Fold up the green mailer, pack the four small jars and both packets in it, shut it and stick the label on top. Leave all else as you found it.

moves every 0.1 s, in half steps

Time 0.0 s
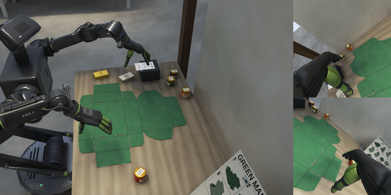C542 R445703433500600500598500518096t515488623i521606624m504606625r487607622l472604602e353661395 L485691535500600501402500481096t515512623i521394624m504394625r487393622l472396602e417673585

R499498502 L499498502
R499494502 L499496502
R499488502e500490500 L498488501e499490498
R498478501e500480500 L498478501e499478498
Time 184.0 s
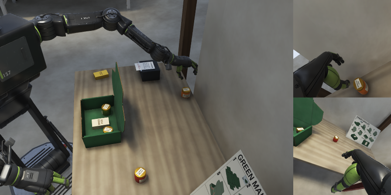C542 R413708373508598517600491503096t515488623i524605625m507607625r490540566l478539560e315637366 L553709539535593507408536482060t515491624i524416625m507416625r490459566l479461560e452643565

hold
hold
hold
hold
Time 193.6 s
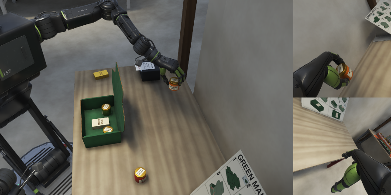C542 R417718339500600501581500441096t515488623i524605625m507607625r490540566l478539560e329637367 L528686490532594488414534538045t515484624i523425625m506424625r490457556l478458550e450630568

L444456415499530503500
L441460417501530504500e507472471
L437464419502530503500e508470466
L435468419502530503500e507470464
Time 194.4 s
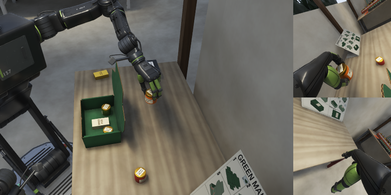C542 R417718338500600501581500441096t515488623i524605625m507607625r490540566l478539560e329637367 L500674453518596480438527574045t515484624i523425625m506424625r490457556l478458550e453620554

L423486427503530508500t500478496e504478449
L418492430503528505500e503484452
L414496435502528503500e504492453
L410504443499528503500e503496462
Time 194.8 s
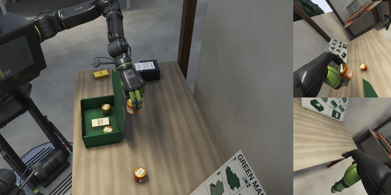C542 R417718338500600501581500441096t515488623i524605625m507607625r490540566l478539560e329637367 L482673438511597479455523586045t514484624i523425625m506424625r490457556l478458550e453616544

L409510448496526501500
L405516453493526500500
L403518457490526500500
L403524465489526498500
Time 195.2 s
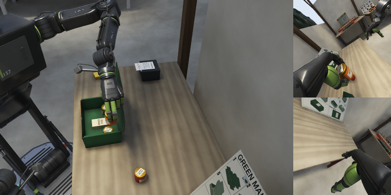C542 R417718338500600501581500441096t515488623i524605625m507607625r490540566l478539560e329637367 L461677427506596472473528592045t514484624i523425625m506424625r490457556l478458550e454618537

L402528470492524498500
L401532473492524498500
L400532474492524498500e506540462
L401534476494524499500
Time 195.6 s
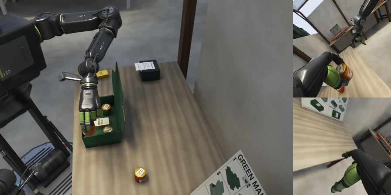C542 R417718338500600501581500441096t515488623i524605625m507607625r490540566l478539560e329637367 L439684420502594466490534594045t514484624i523425625m506424625r490457556l478458550e456626531

L403532479496524498500
L412530481496522498500
L428526486494518499500
L459512494
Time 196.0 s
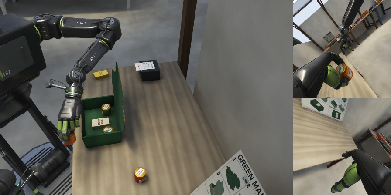C542 R417718338500600501581500441096t515488623i524605625m507607625r490540566l478539560e329637367 L422691415498593464505536593045t514485624i523425625m506424625r490457556l478458550e456636523

hold
L499496503
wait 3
L501498504
L500498507
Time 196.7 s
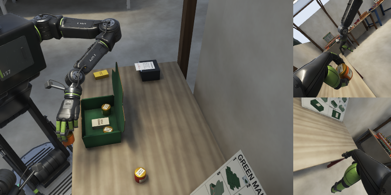C542 R417718338500600501581500441096t515488623i524605625m507607625r490540566l478539560e329637367 L422691415498593463505537593045t514484624i523425625m506424625r490457556l478458550e456637523

hold
hold
hold
hold
B500498504
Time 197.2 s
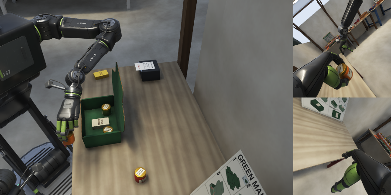C542 R417718338500600501581500441096t515488623i524605625m507607625r490540566l478539560e329637367 L422691416498593463505537593045t514484624i523425625m506424625r490457556l478458550e456637523

B499494513
B499489525
B498484536
B497480546
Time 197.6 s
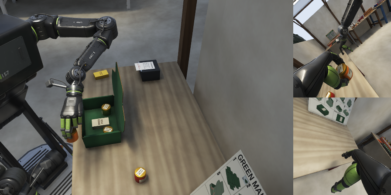C542 R427718342500600501586500448096t515488623i524605625m507607625r490540566l478539560e335637363 L425691419501593463496537593045t514484624i523425625m506424625r490457556l478458550e451637528

B497476554
B497472562
B497469568
L500498500 B497467573
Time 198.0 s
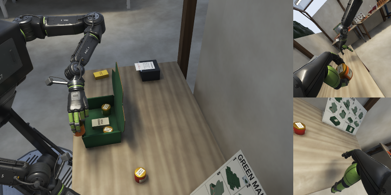C542 R447718352500600501594500466096t515488623i524605625m507607625r490540566l478539560e352637355 L430691427508593464479537590045t514484624i523425625m506424625r490457556l478458550e436637539

Lt502478496m500511497 B497466576
B497466578
B497466578
B497466576
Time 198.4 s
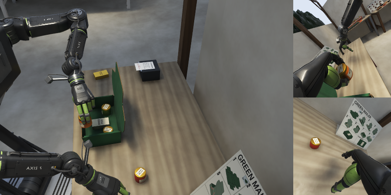C542 R469718369500600501599500489096t515488623i524605625m507607625r490540566l478539560e376637351 L435691439517593467458537583045t514485624i523425625m506424625r490457556l478458550e414637548

B497468572
B497470567
B497473560
B498477552
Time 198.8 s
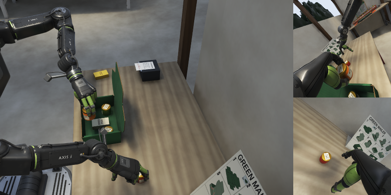C542 R484718387500600501600500509096t515488623i524605625m507607625r490540566l478539560e397637351 L437691448523593471442537573045t514485624i523425625m506424625r490457556l478458550e394637552

B498481543
B498485534
B499490523
B499495511
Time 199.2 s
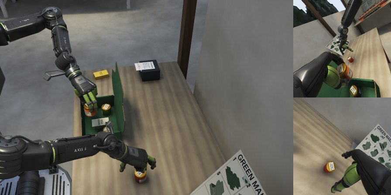C542 R489718397500600500598500518096t515488623i524605625m507607625r490540566l478539560e408637353 L437691453525593473436537567045t514485624i523425625m506424625r490457556l478458550e383637553

hold
hold
hold
hold
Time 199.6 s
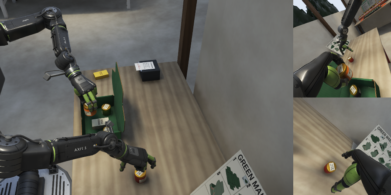C542 R489718397500600500598500518096t515488623i524605625m507607625r490540566l478539560e408637353 L437691454525593473436537567045t514485624i523425625m506424625r490457556l478458550e382637552

hold
hold
hold
hold
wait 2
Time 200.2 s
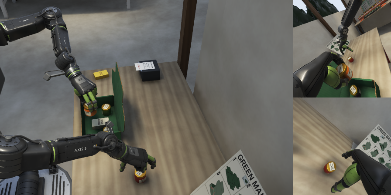C542 R489718397500600501598500518096t515488623i524605625m507607625r490540566l478539560e408637353 L437691453525593473436537567045t514485624i523425625m506424625r490457556l478458550e383637552

hold
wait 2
R504496519t500504501i500497501m500497500 L499532506
R509496533498498498500t500510502i500488501m500488500 L501568513
R506496528 L503584515500498500500
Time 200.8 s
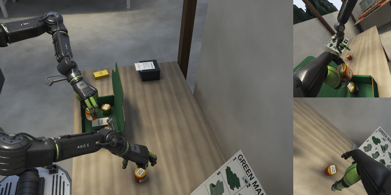C542 R491718400500600500598500519094t515492624i524600626m506602625r490540566l478539560e410637355 L437698454525593473436537567045t514485624i523425625m506424625r490457556l478458550e382643553

R502496511t500507501i500497500m500496500 L505580515
Rt500504500i500499499m500497500 L502572511
Rt500499500i500501500m500499500 L500558508
Rt500504501i500497500m500496500r500500499l500500499 L499530504
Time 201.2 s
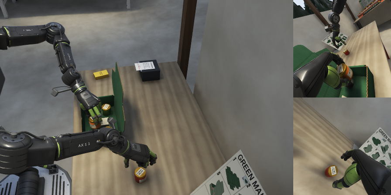C542 R491718401500600500598500519082t515498625i524594626m506595625r490540566l478539560e410637356 L438716457525593474435536567045t514485624i523425625m506424625r490457556l478458550e380657552

Rt500502500i500499500m500498500r501500500l501500500 L497508503500498500500
Rt500507501i500497500m500497500r500500499l501500499
Rt501513500i500494500m500494499r500500497l500500498
Rt500499499i500501500m500501500r500500501l500500501
